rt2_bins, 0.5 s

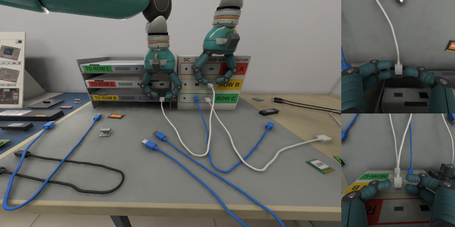R 561 -129 105, 7 3 -100, -4 100 3, 26, tips 0 -22 129, 12 22 131, -12 21 131. L 561 30 58, 7 -2 -100, 7 100 -1, 25, tips 0 21 130, 12 -20 131, -12 -21 131. Base. Head 0 29. Camera 194 0 197, 88 0 -48, 0 -100 0

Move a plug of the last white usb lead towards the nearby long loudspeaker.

0 89 129 184 126 128 131 203 128 128 128 128 127 128 128 128 128 100 132 198 128 129 128 205 128 128 128 128 128 128 128 128 128 128 128 128 128 128
